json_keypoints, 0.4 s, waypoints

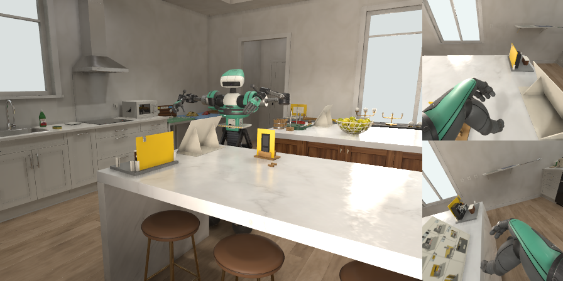R 468 -275 291, 32 70 -65, 91 -42 0, 60, tips 16 9 125, 24 84 125, 6 84 125, -10 40 66, -22 39 59. L 474 376 327, 16 -56 -81, -96 -27 0, 56, tips 15 -10 124, 21 -80 125, 4 -83 125, -13 -82 122, -28 -77 110. Base. Camera 2453 1392 519, -82 -55 -19, -56 83 0
{"right": {"points": [429.7, -358.6, 368.5, 431.2, -258.6, 291.1, 504.0, -291.8, 290.9], "thumb": [15.5, 9.0, 124.5], "index": [23.7, 84.1, 125.4], "middle": [5.8, 83.8, 125.3], "ring": [-9.7, 40.0, 65.7], "little": [-21.7, 39.1, 59.2]}, "left": {"points": [454.9, 443.3, 424.6, 437.4, 365.6, 327.2, 510.2, 386.2, 327.1], "thumb": [15.0, -10.5, 124.3], "index": [20.9, -79.7, 125.5], "middle": [4.0, -82.6, 125.1], "ring": [-12.8, -81.8, 121.5], "little": [-27.6, -77.4, 109.5]}, "base": [0.0, 0.0, 0.000]}

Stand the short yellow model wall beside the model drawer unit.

{"right": {"points": [429.5, -359.1, 368.4, 430.9, -258.9, 291.1, 503.9, -292.3, 290.9], "thumb": [15.6, 9.1, 124.6], "index": [23.7, 84.3, 125.4], "middle": [5.8, 83.2, 125.3], "ring": [-9.8, 40.2, 65.4], "little": [-21.6, 39.1, 59.3]}, "left": {"points": [497.1, 501.2, 406.2, 480.7, 455.8, 294.4, 523.1, 460.7, 294.3], "thumb": [15.0, -27.8, 124.3], "index": [20.9, -64.2, 125.5], "middle": [4.0, -63.0, 125.1], "ring": [-12.8, -62.2, 121.6], "little": [-27.7, -64.8, 109.1]}, "base": [-0.1, -0.1, 0.000]}
